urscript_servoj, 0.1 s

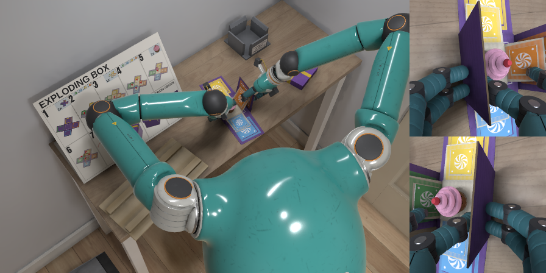R joints 133 70 -122 121 84 -26 152, 492 -99 832, 25 43 -87, 34 -88 -34, 8, tips 0 -9 145, 12 17 147, -12 15 146. L joints 101 49 -76 126 -128 76 23, 467 -7 832, 44 -27 -86, 8 -94 34, 8, tips 0 7 145, 12 -18 146, -12 -16 147. Torso joints 388. Base. Camera -316 280 2021, 50 -14 -85, -28 -96 0
servoj([2.3247, 1.2146, -2.1300, 2.1172, 1.4731, -0.4481, 2.6614]) # right
rq_move(240) # right
set_thumb([0.000, -0.009, 0.145]) # right
set_index([0.012, 0.017, 0.147]) # right
set_middle([-0.012, 0.015, 0.146]) # right
servoj([1.7635, 0.8489, -1.3271, 2.1948, -2.2305, 1.3234, 0.4018]) # left
rq_move(240) # left
set_thumb([0.000, 0.007, 0.145]) # left
set_index([0.012, -0.018, 0.146]) # left
set_middle([-0.012, -0.016, 0.147]) # left
set_torso([0.388])
set_base([0.000, 0.000, 0.0000])

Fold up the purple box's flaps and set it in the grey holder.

servoj([2.3238, 1.2138, -2.1297, 2.1168, 1.4723, -0.4469, 2.6625]) # right
rq_move(246) # right
set_thumb([0.000, -0.007, 0.145]) # right
set_index([0.012, 0.015, 0.146]) # right
set_middle([-0.012, 0.014, 0.146]) # right
servoj([1.7627, 0.8494, -1.3271, 2.1951, -2.2316, 1.3225, 0.4021]) # left
rq_move(248) # left
set_thumb([0.000, 0.006, 0.144]) # left
set_index([0.012, -0.016, 0.146]) # left
set_middle([-0.012, -0.013, 0.146]) # left
set_base([0.000, 0.000, 0.0001])
